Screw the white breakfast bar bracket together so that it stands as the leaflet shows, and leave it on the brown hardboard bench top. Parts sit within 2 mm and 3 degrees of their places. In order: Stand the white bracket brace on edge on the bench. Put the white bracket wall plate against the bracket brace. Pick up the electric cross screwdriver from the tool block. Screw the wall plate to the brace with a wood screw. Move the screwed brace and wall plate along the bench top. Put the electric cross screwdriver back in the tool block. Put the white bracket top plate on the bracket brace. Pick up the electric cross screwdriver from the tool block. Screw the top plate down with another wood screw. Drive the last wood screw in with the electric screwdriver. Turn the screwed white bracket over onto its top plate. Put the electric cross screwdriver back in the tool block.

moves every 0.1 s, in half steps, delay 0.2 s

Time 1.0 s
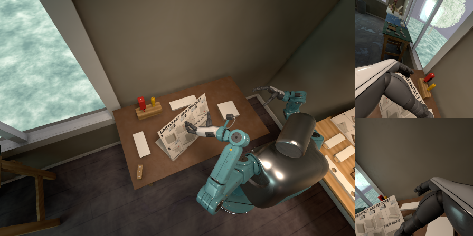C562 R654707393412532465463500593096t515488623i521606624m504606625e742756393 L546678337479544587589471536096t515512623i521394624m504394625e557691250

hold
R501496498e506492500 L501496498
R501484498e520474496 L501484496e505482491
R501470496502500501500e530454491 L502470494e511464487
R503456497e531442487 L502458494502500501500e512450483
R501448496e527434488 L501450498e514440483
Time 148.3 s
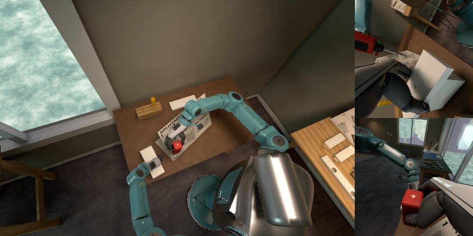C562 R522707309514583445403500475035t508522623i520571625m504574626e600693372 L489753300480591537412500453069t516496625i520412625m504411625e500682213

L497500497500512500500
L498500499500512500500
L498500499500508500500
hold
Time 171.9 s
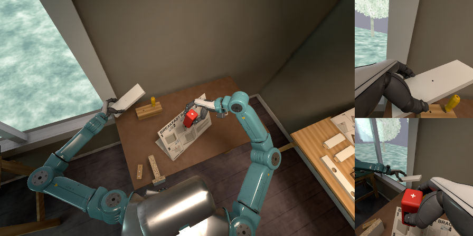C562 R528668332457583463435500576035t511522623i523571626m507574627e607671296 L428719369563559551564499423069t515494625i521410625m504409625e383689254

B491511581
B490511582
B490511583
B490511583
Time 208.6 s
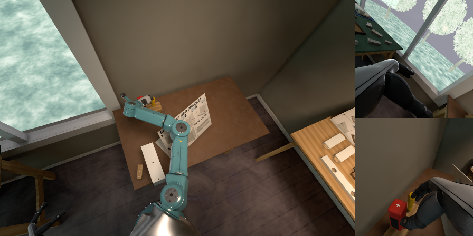C562 R469731392473585545586501551056t515511625i521582625m504583625e525694325 L382727240534531589594479471096t515510624i521398625m504397625e395718118

R490538520
R488536519e475508498
R488534517
R491526514
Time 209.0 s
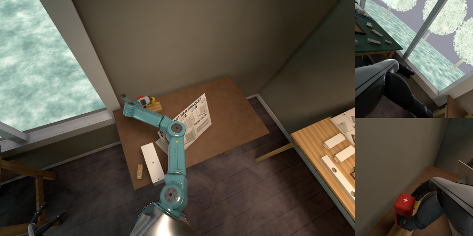C562 R466739397473585545586501551060t515510625i521584625m504584625e520697325 L382727240534531589594479471096t515510624i521398625m504397625e395718118

hold
hold
hold
hold
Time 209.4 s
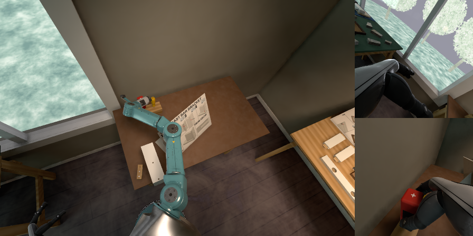C562 R465744400473585545586501551060t515510625i521584625m504584625e516699325 L382727240534531589593479471096t515510624i521398625m504397625e396718118

Rt500502500i500497500m500497500
Rt500504500i500495500m500495500
Rt500505500m500495500
Ri500495500m500495500
Rt500504500i500495500m500495500
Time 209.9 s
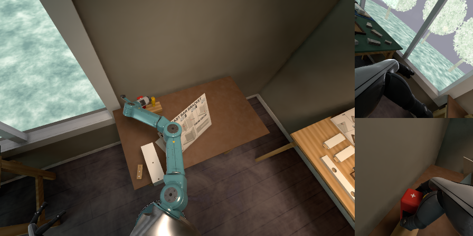C562 R465744400473585545586501551052t515513625i521580625m504580625e516699325 L382727240534531589593479471096t515510624i521398625m504397625e396718118

Rt500504500i500495500m500495500
Rt500504500i500495500m500495500
Rt500504500i500495500m500495500
Rt500505500i500495500m500495500
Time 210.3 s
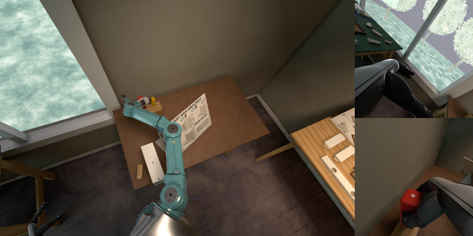C562 R465744400473585545586501551043t515517625i521575625m504575625e516699325 L382727240534531589593479471096t515510624i521398625m504397625e396718118

Rt500501500i500499500m500499500
Rt501513498i500493499m500497499
Rt502525493i500486496m500493497
Rt503534489i500479493m500489496
hold
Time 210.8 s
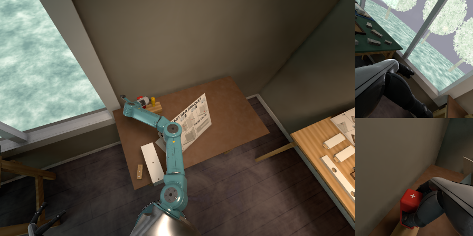C562 R465744400473585545586501551038t515519625i521572626m504572625e516699325 L382727240534531589593479471096t515510624i521398625m504397625e396718118

Rt503533489i499478493m500487496
hold
hold
hold
R500478500
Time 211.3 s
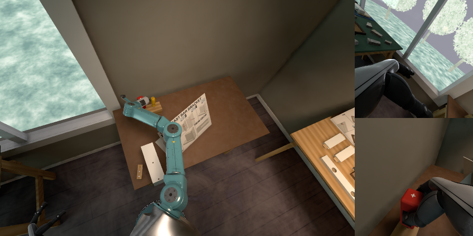C562 R465744400473585545586501551036t516521624i521571625m504572625e516699325 L382727240534531589593479471096t515510624i521398625m504397625e396718118

R500454500
R499436502
R498430499
R498428499
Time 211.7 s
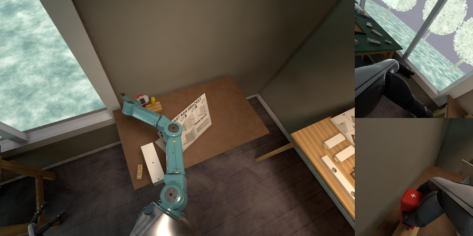C562 R465737400473585545586501550036t515521624i520571625m503572625e517696325 L382727240534531589593479471096t515510624i521398625m504397625e396718118

R497430497
R488436477502490501500
R475444454502480501500e525480502
R465456432501472503500e535482501
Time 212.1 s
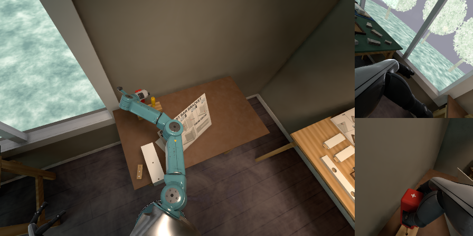C562 R464724399473585545586501551036t515521624i520571625m503572625e517693326 L382727240534531589593479471096t515510624i521398625m504397625e396718118

R455466416501466504500
R453470411501464504500
R451470409501462504500
R451470409501462504500
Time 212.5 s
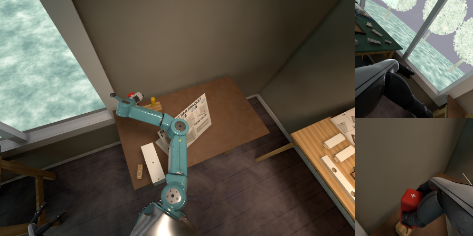C562 R456716384462583540573501568036t515521624i520571625m503572625e523690326 L382727240534531589593479471096t515510624i521398625m504397625e396718118

R451470409501462504500
R451472411501462504500t502533489
R451472411501462504500e496490501
R451470411501462504500e491490501
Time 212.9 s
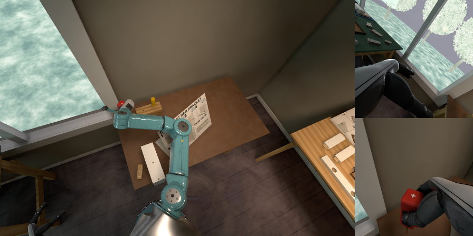C562 R445710365450582529552502585036t515521624i520571625m503572625e526689326 L382727240534531589593479471096t515510624i521398625m504397625e396718118

R451470411501462504500e485494501
R451470411501462504500e483494501
R450470413501462504500
R451470411501462504500
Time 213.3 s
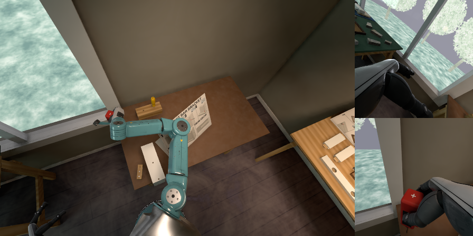C562 R434704346442580515527502596036t515521624i520571625m503572625e524688326 L382727240534531589593479471096t515510624i521398625m504397625e395718118

R450472413501462504500
R451470415503464505500
R455472418503466505500
R464476434501472504500e471492499
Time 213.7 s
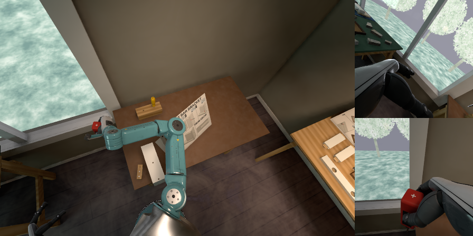C562 R423698327438578499499501600036t515521624i520571625m503572625e518687326 L381727240534531589593479471096t515510624i521398625m504397625e396717118

R475482454499480502500e479492500
R486490477e488492498
R496496492500496500500e498498499
hold
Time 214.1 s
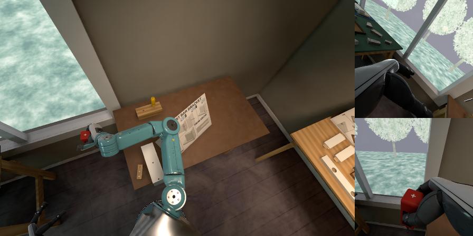C562 R415694315437577488482500598036t515521624i520571625m503572625e511686326 L381727240534531589593479471096t515510624i521398625m504397625e395718118

R501500503
hold
B498499500
B491494500
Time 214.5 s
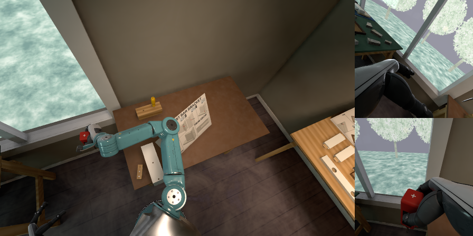C562 R415694314437577488481500598036t515521624i520571625m503572625e510686326 L381727240534531589593479471096t515510624i521398625m504397625e396718118

B481488499
R508496501499500502500 B470482499
R508496501 B462477499
B455473499
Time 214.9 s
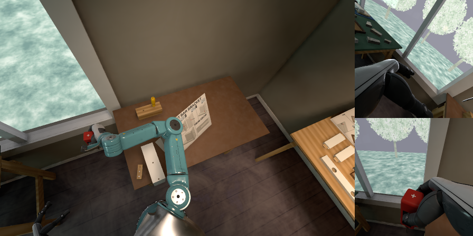C562 R421694315437577488481500598036t515521624i520571625m503572625e515686326 L388727240535531588593479471096t515510624i521398625m504397625e400718119

B450470499
B447468499
B446467499
B447467498
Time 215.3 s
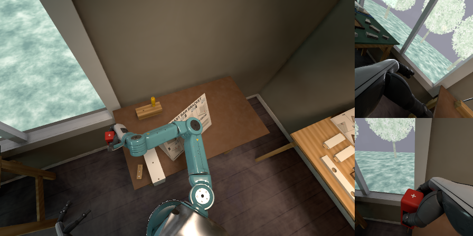C562 R446694315437577488481500598036t515521624i520571625m503572625e538686326 L412727241535531588593479471096t515510624i521398625m504397625e422718119

B449469498
B454472499
B460476499
B468480499
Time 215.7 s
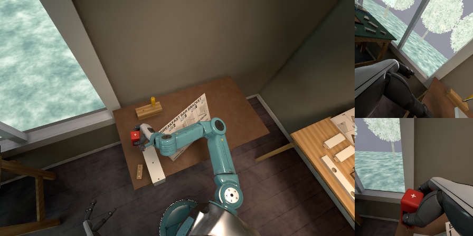C562 R475694316437577488482500598036t515521624i520571625m503572625e567686327 L440727242535531588593479470096t515510624i521398625m504397625e450718120

B477485499
B486491500
hold
hold
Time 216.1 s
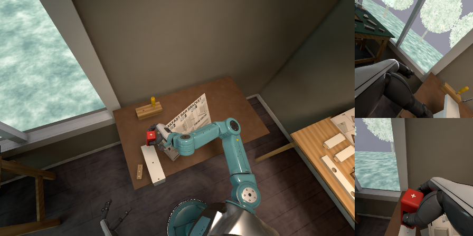C562 R491693317437576488482500598036t514521624i520571625m503572625e585686327 L456727243535531588593479470096t515510624i521398625m504397625e467718121

hold
R500498500
hold
hold
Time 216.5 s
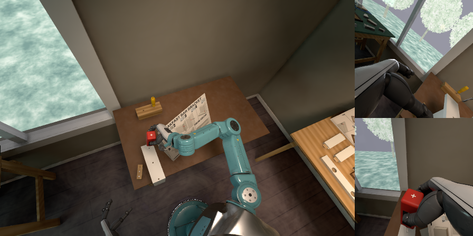C562 R490694317437577488482500598036t514521624i520571625m503572625e586686327 L456727243535531588593479470096t515510624i521398625m504397625e469718121

hold
R489496488501492498500 L504504501501498492500
R479492474501482496500 L510508503501498484500
R467490460503472497500 L515514505500496473500
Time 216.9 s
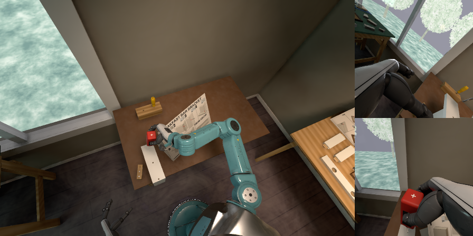C562 R490693316437577487480500598036t514521624i520571625m503572625e585686327 L456727243535531588593477471096t515510624i521398625m504397625e469718121

R458494453504466495500 L519518506500494466500
R454510448504464495500 L520520509501494463500
R452532447504464495500 L520520509501494463500
R457562451502466494500 L521520507501494463500
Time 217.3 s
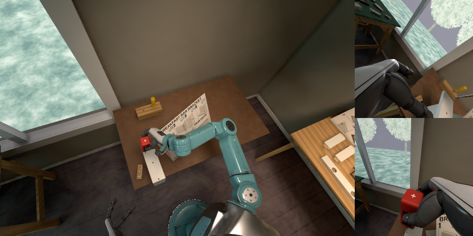C562 R481693306445580476458499591036t514521624i520571625m503572625e578686326 L460731244538522590586457474096t515510624i521398625m504397625e470721123

R461582458502468494500e485532495 L523520507501494465500
R464594461501472496500e487536494 L522520509501492465500
R467598464503474497500e486540491 L520520509501492463500
R471596466503476497500e485542489 L521518507501494463500
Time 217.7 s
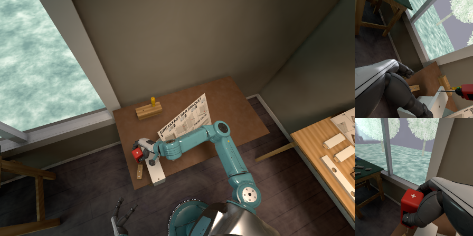C562 R473709297455582465438500579036t514521624i520571625m503572625e573693324 L465735246538511592573436478096t515510624i521398625m504397625e471725125

R474588471501480496500e485540489 L523520507501494463500
R485570481501486498500t504533490m501487496e492532491 L523520507501494463500
R494552492e501522496 L523520507501494463500
R501526498 L523518507501494465500
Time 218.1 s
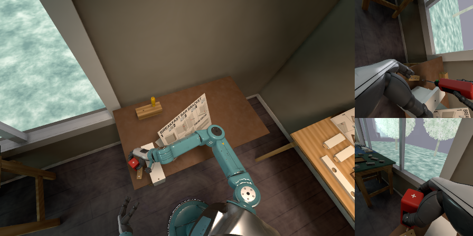C562 R468728290463584460427501569036t515521624i520571625m504572625e570701322 L469738247535500594553418480096t515510624i521398625m504397625e473728126

L523518507501494465500
L523518507501494463500
L523520507501494463500
L522520509501494463500
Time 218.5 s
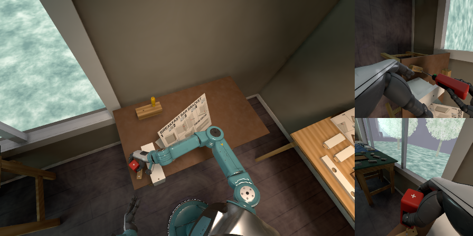C562 R468732290463584460427500568036t515520625i520571625m504572625e570702322 L473741249530492595534408482096t515510624i521398625m504397625e475731127

L522518509501494463500
L523518507501492463500
R500498500 L523518507501492463500
L523518507501494465500
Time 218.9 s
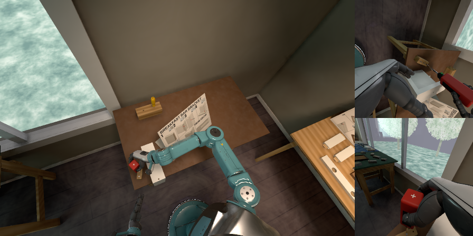C562 R468732290463584460427500568036t515520625i520571625m504572625e570702322 L478746251521483596504402482096t515510624i521398625m504397625e479737129

L523518507501494465500e513512504
L523518507503494463500
L525518508501494463500
L522518509501494463500
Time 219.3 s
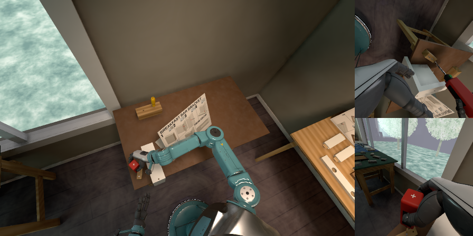C562 R467732290463584460427500568036t515520625i520571625m504572625e570702322 L482749252512479597482403481096t515510624i521398625m504397625e482739130

L522518509501494463500
L523518507501494463500
L525518508501494465500
L525516508501494465500
